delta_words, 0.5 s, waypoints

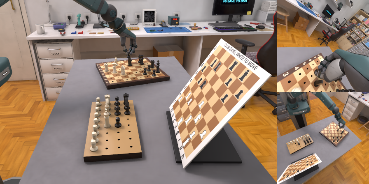R -51 342 1109, 0 100 0, 80 0 61, 6, tips 15 36 124, 23 58 125, 6 56 125. Camera 1274, 0 46 89, 100 0 0

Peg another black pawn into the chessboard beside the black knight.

R left 2 down 18 tipaway 0 close 6t500503499i499498499m500499499
